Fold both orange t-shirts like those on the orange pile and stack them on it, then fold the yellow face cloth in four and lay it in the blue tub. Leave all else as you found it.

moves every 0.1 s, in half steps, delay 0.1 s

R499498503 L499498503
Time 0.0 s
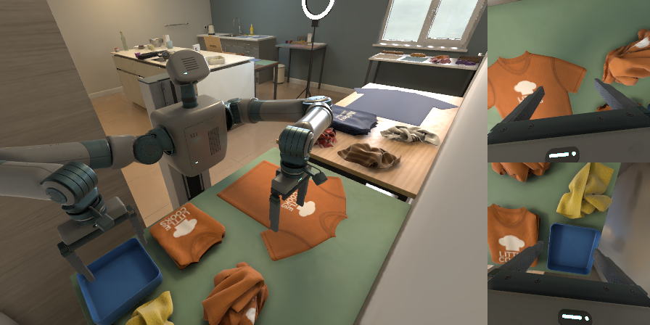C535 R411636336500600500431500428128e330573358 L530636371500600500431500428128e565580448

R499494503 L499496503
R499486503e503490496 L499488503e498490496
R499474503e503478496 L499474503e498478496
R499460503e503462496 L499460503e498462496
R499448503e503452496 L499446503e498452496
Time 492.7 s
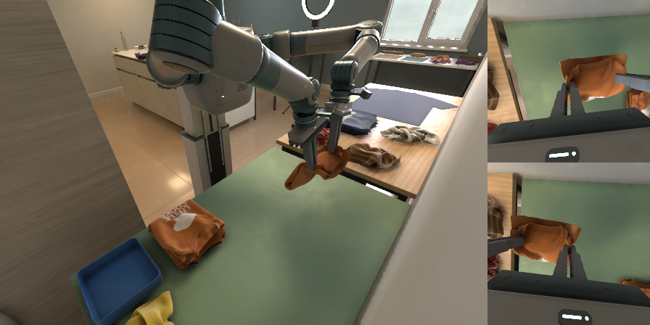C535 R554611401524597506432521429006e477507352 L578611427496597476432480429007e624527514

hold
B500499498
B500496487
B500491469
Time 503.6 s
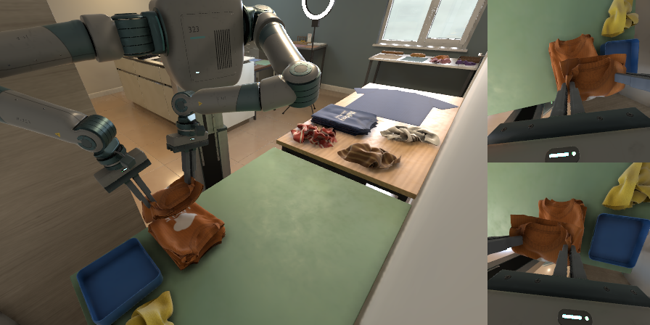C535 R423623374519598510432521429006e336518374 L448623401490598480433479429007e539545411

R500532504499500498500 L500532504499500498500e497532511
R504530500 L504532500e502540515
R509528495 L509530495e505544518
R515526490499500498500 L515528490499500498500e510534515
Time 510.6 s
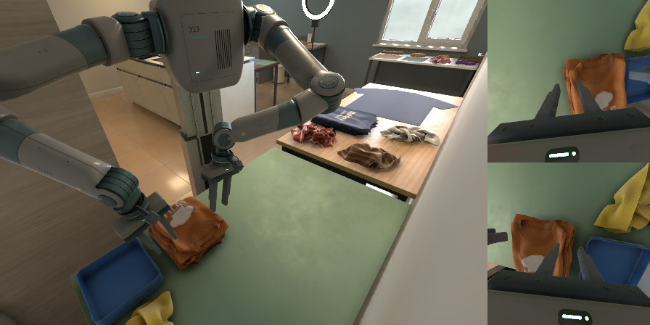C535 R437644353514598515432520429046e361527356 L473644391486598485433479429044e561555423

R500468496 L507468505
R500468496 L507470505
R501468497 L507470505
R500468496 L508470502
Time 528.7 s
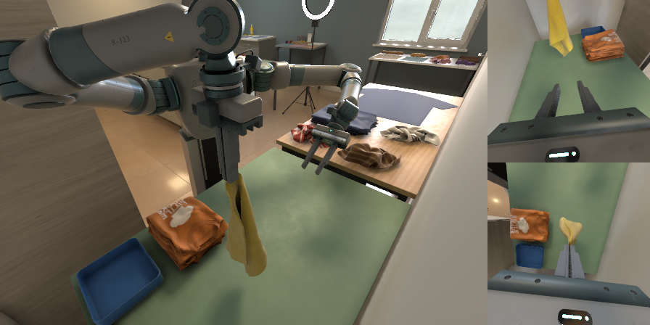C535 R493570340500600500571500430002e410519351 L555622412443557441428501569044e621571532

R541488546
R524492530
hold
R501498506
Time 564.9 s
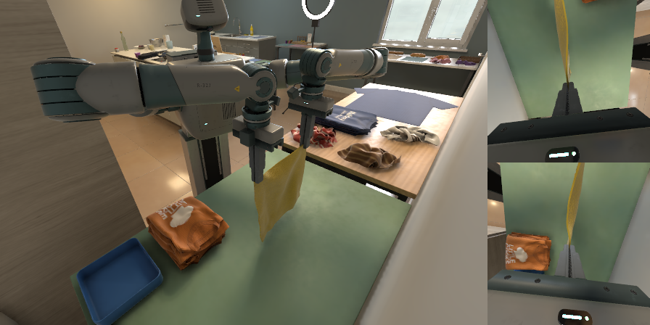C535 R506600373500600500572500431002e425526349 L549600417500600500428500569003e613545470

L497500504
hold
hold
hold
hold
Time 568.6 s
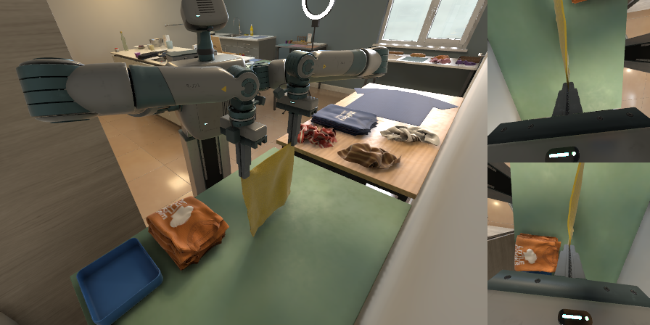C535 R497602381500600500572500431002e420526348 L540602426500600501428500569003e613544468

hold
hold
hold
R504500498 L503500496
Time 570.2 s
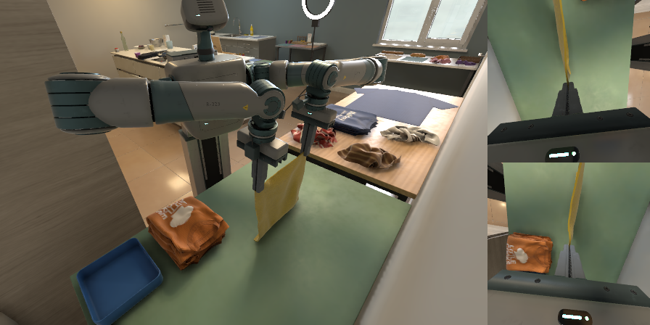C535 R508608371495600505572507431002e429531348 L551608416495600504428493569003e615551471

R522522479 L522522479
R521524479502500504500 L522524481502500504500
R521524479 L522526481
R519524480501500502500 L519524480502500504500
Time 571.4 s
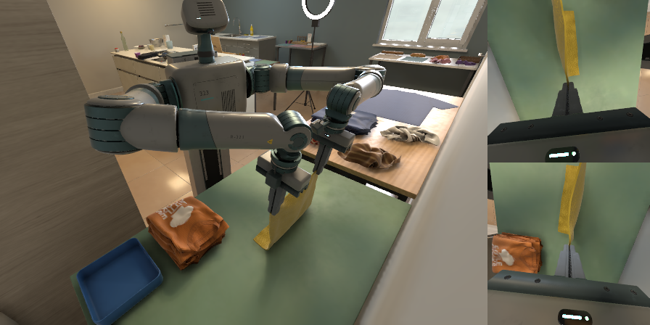C535 R518621362490599509572513431002e440541348 L561621406491599509428487569003e615559471

R518528483 L517528481
R518528483501500502500 L517528481
R518528483 L518530483500500500500
R517528481 L518528483
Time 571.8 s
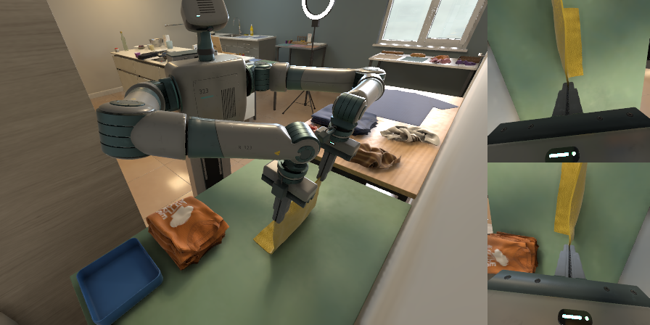C535 R521626358489599510572514432002e444544348 L564626403490599509428486568003e615561470

R518528483500500500500 L520526482501500502500
R517528481 L519526480
R517526481501500502500 L519526480
R518528483 L517528481
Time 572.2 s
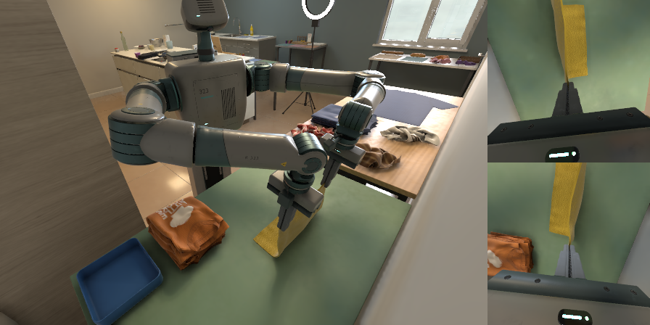C535 R524630355489599510572515432002e447548348 L567630400489599510429485568003e615564469

R518528483 L518528483
R518528483 L518528483
R517528481 L517526481
R516528484 L515526482
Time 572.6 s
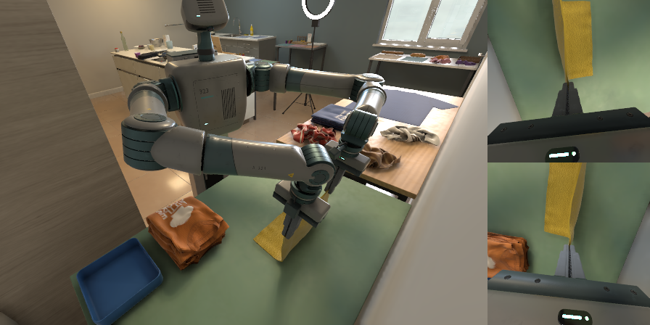C535 R528635352488599511571516432002e451552349 L571635397489599510429485568003e614567468

R517528481 L515528482
R517528481 L518528483
R517528481499500498500e528524510 L518528483
R518528483e529520511 L519528480
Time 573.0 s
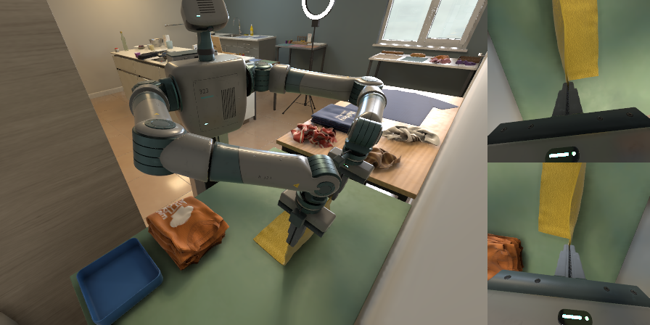C535 R531640349488599511571516432002e455556350 L574640394489599510429485568003e613569467

R517528481 L517528481499500498500
R516528484498500496500 L517528481
R516528484 L517526481
R516528484 L517528481498500496500
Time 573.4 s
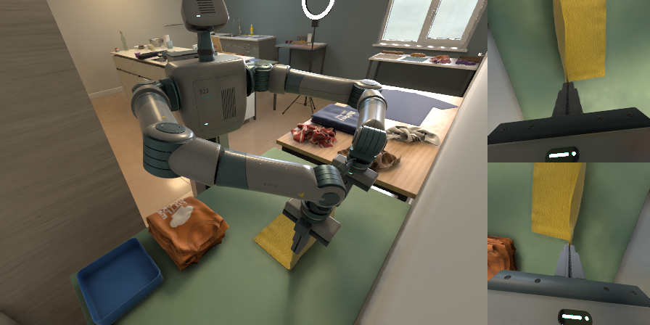C535 R534645346489599510572515432002e458558352 L577645391489599510429485568003e612572465

R515528482497500499500 L516528484
R515528482496500497500 L516528484
R516530484 L516528484496500497500
R513526486 L515524485
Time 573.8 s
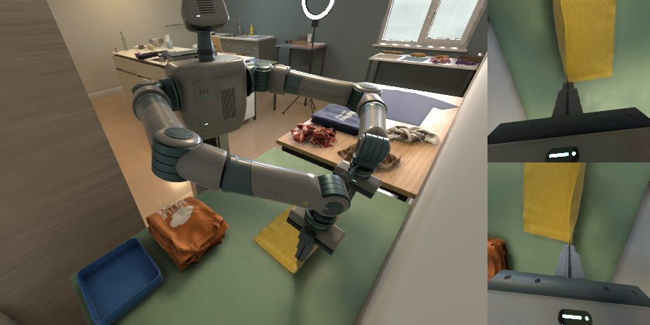C535 R537650344490599509572514432002e461562353 L580649388490599509428487569003e611574463

R509520488 L510520490
R505512493499500498500 L505512493
hold
hold
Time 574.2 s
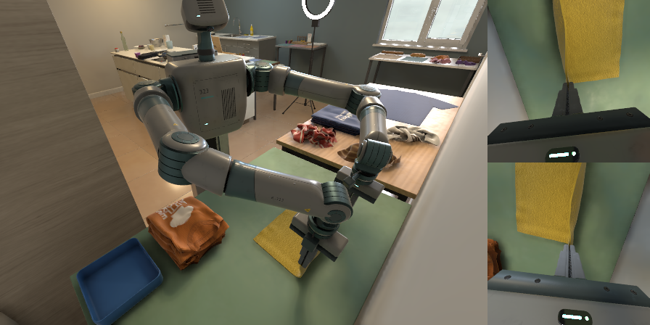C535 R539653342491599509572513431002e464565354 L582653386491599508428488569003e611576463

R498498501
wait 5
L496496500
hold
hold
R493492504496500497500 L494494506498500496500
R489488509493500492500 L490490510493500492500
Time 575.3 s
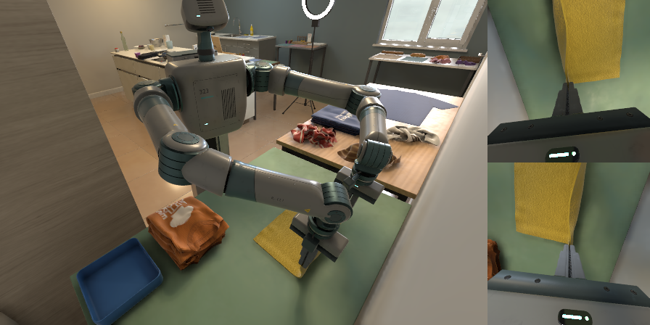C535 R539653342491599509572512432002e464566354 L582653386491599508428488569003e611576463

R483482514489500488500 L485484518491502487500
R478480521487500484500 L479480523487502484500
R475478525487502484500e444464476 L475480525487502484500
R474480528487502484500e447468479 L474482528488502486500
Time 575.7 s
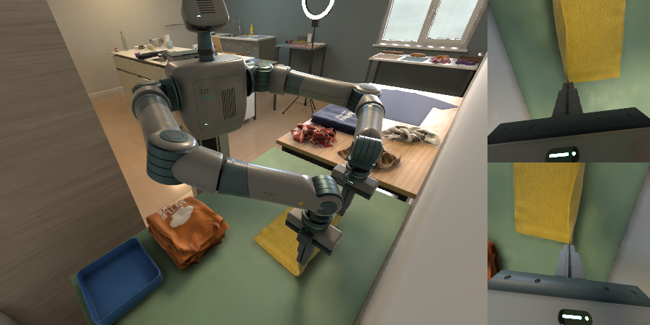C535 R537652343496600503572505431002e457562351 L580651388497600503428495569003e612575465

R473482529488502486500e454472482 L474484528489502488500
R471486530488502486500e455478484 L474486528489502488500
R471488530489500488500 L473488529489502488500
R471490530489502488500 L473490529489502488500
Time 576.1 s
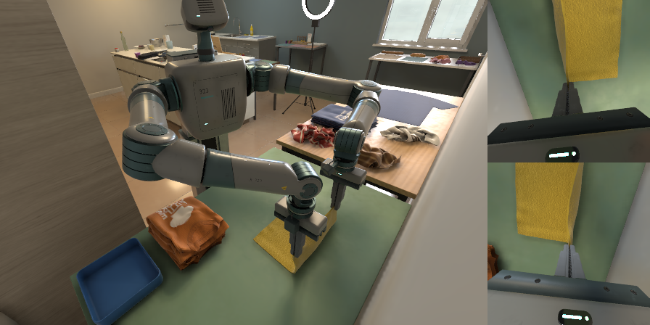C535 R533649348504600496571494430002e449557348 L576649392504600496429506570003e614573469

R472494532490500490500 L473494529489502488500
R472498532491502489500 L473496529490502490500e506496511
R472500532492502490500 L471500530491502491500
R471502530493502492500 L473502529492502493500
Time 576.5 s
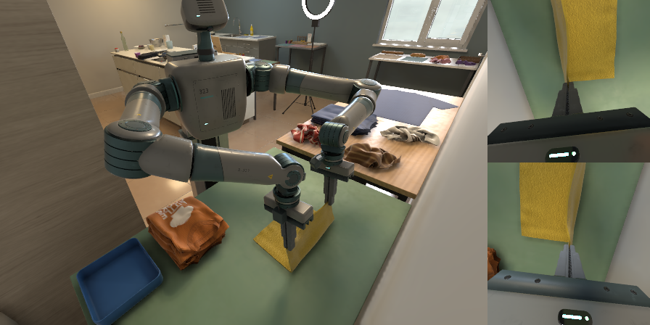C535 R529648352510599489570485431002e442554346 L572648397511599490430515570003e615573471

R471502530493502492500 L473502529493502492500
R471504530492502493500 L473504529493500492500
R471506530492502493500e481498495 L473504529493500492500
R471506530492500493500e481498495 L472506527492500493500
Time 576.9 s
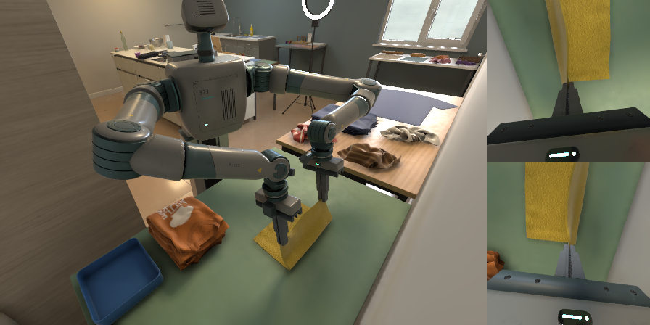C535 R525649357515598485569479430002e438554345 L568649401515598486432521570003e616573473

R473510529493500492500e481502495 L473510526492502493500
R473514529493500492500 L474514528493502492500
R474516528493500492500 L476516527493500492500
R474518528493500492500 L476516527493500492500
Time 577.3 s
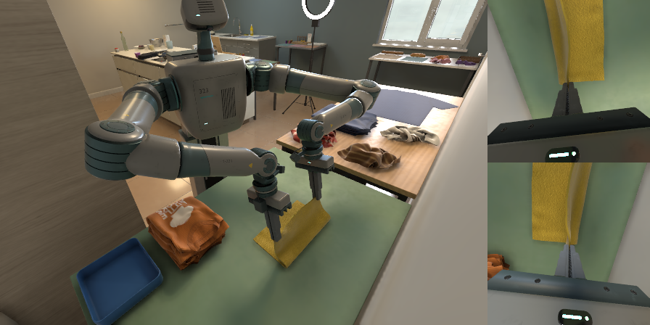C535 R521650361519596481568473431002e435554344 L564650405518596481433526569003e615575473

R476520527492500493500 L475518525492500493500
R475520525492500493500 L475520525492500493500
R475520525493500495500 L477522524493500492500
R477522524494500494500 L479522523494500494500
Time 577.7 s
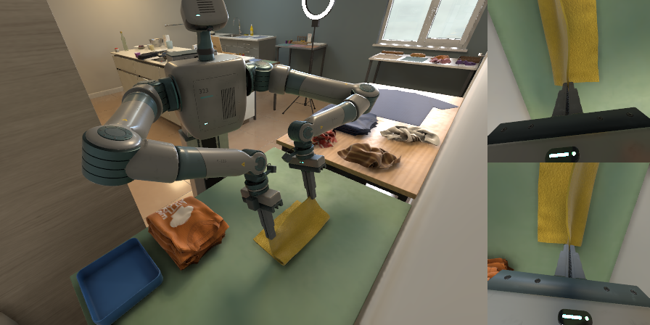C535 R517653365522595477566468432002e433556344 L560653409522595477434532568003e615579472

R477522524494500494500 L479524523494500494500
R479524523494500494500 L479524523494500494500
R477524524494500494500 L479524523494500494500
R479526523494500494500 L479524523494500494500
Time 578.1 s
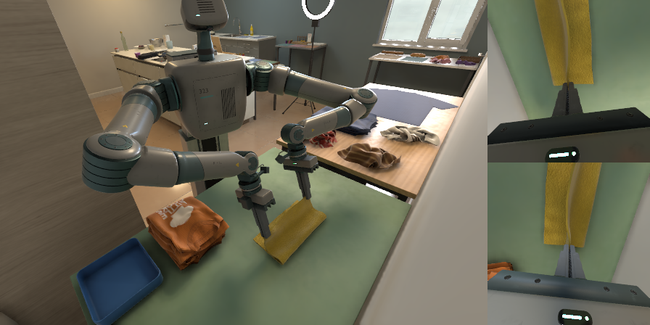C535 R513657369525593474565464433002e432561343 L557657413525593474435536567003e613583471

R479526523494500494500 L479524521494500494500
R480526522494500494500 L479526521494500494500
R483522519 L482522517
R486518517495500496500 L485518515495500496500
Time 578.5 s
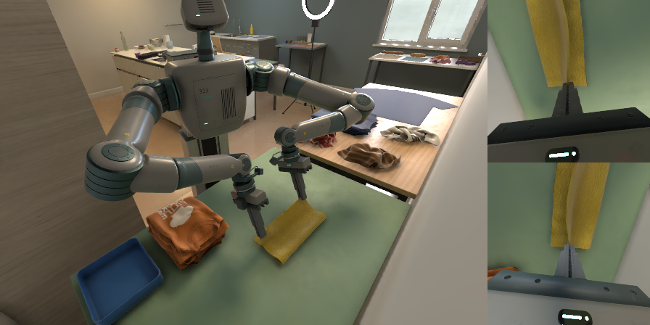C535 R510661372528592471564460435002e431566343 L554661416528592472436540566003e611588469

R490512510 L491512509
hold
hold
hold
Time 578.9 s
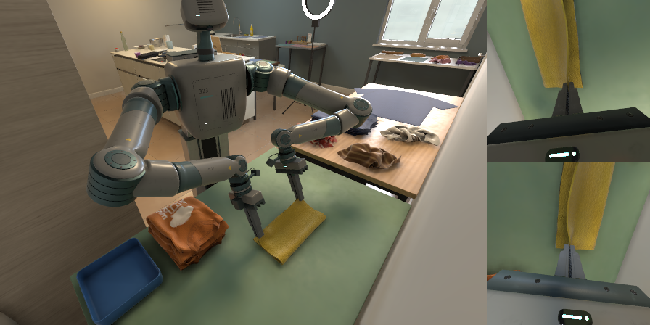C535 R509664374530591470563457435002e430570343 L553664418530591470437542565003e610592469

hold
hold
L499498503
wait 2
R497500504 L499502503
R496504505 L497504504
R493508508e505504502 L497508506
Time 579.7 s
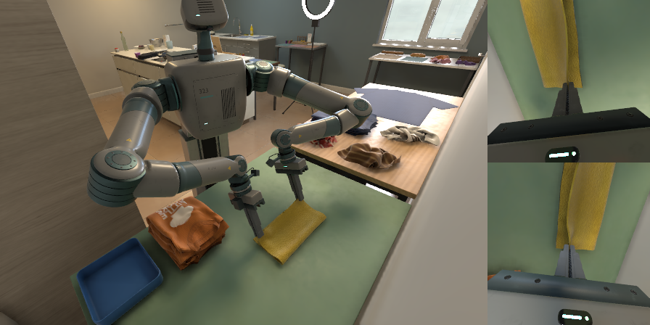C535 R508664374530591470563458435002e430570343 L553664418530591470437542565003e610592469

R491512509 L495512507
R491512509 L493514508
R490514510 L493514508
R491512509 L493512508
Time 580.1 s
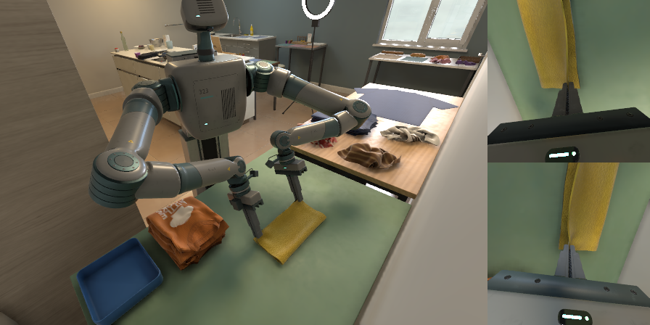C535 R507666376530591470563458435002e431571343 L552666419530591470437542565003e610594469

R491510509 L494510506
hold
hold
R499500503500500500500
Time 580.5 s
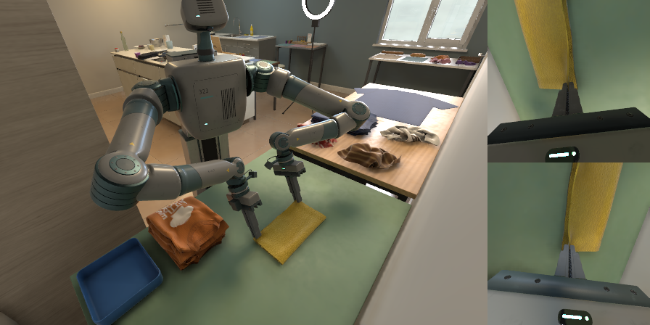C535 R506668377530591470563457435002e431573343 L551668420530591470437542565003e609595469

hold
hold
L499498503
hold
hold
hold
L499498503
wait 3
R498498501500500500511 L498498501498500501511
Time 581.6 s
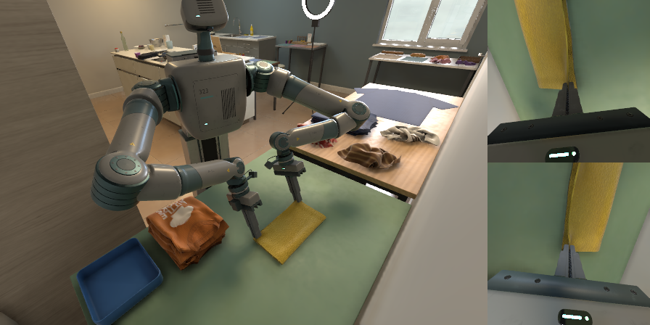C535 R507668377530591470563458435002e431573343 L552668420530591470437542565003e610595470

hold
L497496499
hold
hold
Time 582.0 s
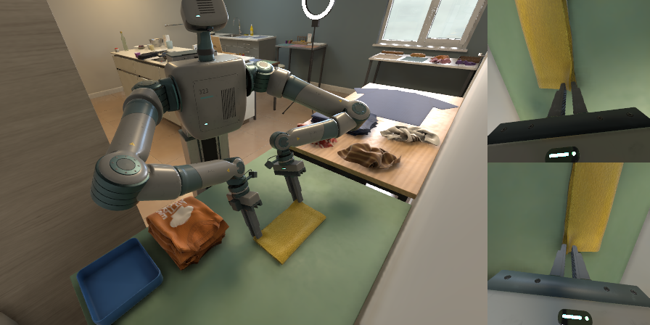C535 R506668377529591470563458435013e431573343 L552668420529591469437542565014e610595470

R497498499
hold
hold
hold
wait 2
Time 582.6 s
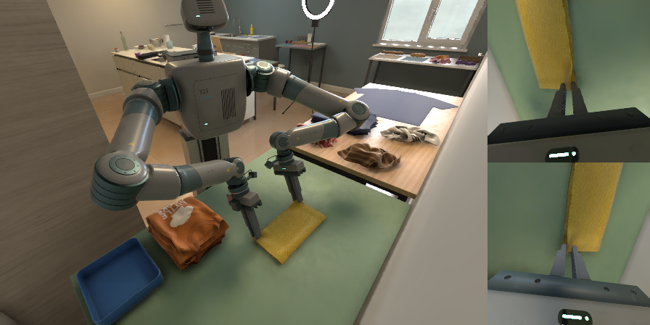C535 R506668377529591470563458435013e431573343 L551668420529591469437543565014e610595470

L497498499
hold
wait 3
R497496504500500500503 L497498504501498502503
R495494507 L494496506503498501500
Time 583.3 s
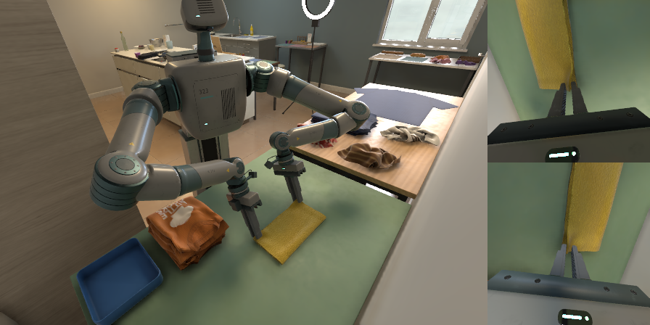C535 R506668377529591470563458435013e431573343 L551668419529591469437542565014e610595470

R491492512 L491494509
R487490514501502502500 L488490511503500501500
R487488514505502504500 L487488514505500504500
R487486514506500506500 L485484515506500506500
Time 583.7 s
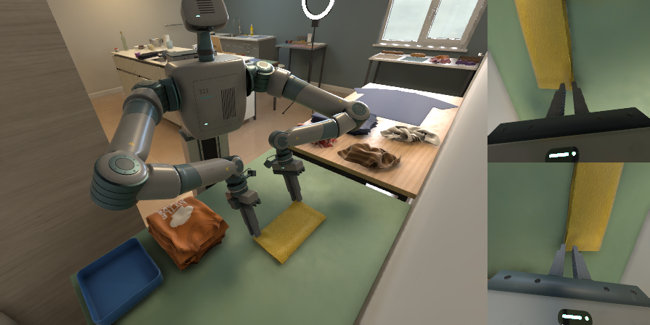C535 R505667378529591470563458435016e431572343 L550667421529591471436541565017e609595469

R487484514508500507500 L486484512508500507500
R488482511509500509507 L486482512509500509507e505478497
R490480508509500509500 L489482509509500509500e509474500
R492480507510500510500 L492480507510500510500
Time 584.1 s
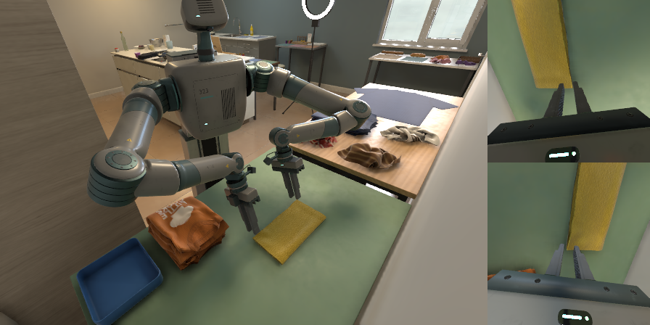C535 R503665380525593474565464433023e430570343 L548665422525593475434536566024e610594469

R496480505510500510500 L496480505510500510500
R497478504510500510500 L497478504510500510500
R497478504510500510500 L496476502510500510500
R497476504510500510500 L496476502510500510500
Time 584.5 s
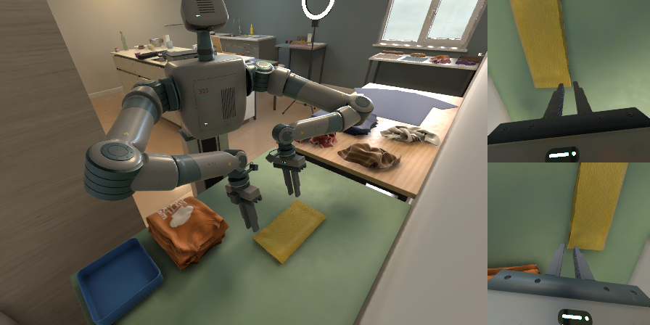C535 R503662381520596479567471431023e431565343 L547662423520596480432528568024e611589469

R496478502509500509500 L498478501509500509500
R499480503508500507500 L498482501507500508500
L498488501
L498492501502500504500
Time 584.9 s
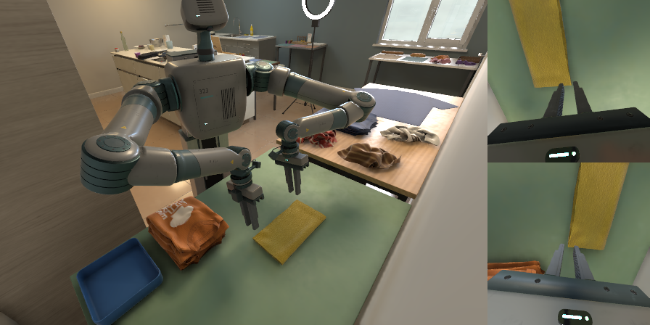C535 R503659381515598484568478430023e431561343 L547659423515598485431522569024e612586470

R498498501501500502500
R498498501
hold
hold
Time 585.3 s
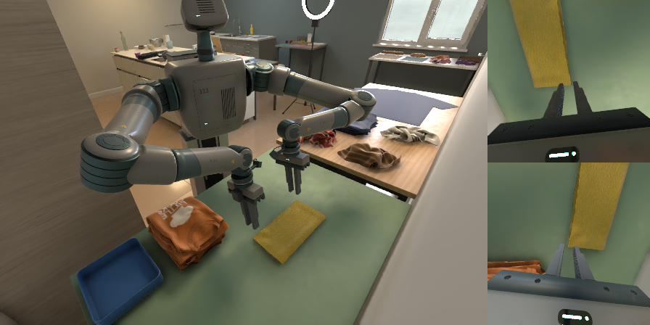C535 R503658381514598485568479430023e431560343 L547658423514598485431520570024e613585471

R496494500502506499512 L501494493503506501512
R494490497504512498500 L503490480505512502500
R492484493508522498500 L505484463508520502500
R491480491510528497500 L507480450511526503500
R490478490510534497500e476492497 L506478444513532502500
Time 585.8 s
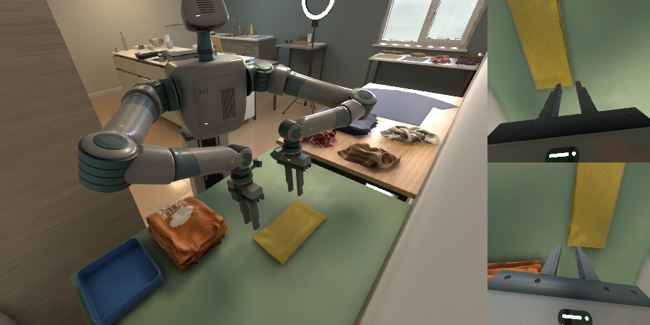C535 R502657380514598486564480426035e429560343 L548657421513598487435518573036e613583470

R490478490510536497500e476492497 L505478443514534504500
R491480491511536496500e470494496 L505478443514534504500
R492480490511536496500 L503478443512532505500
R493482492511534496500 L500482443512532505500
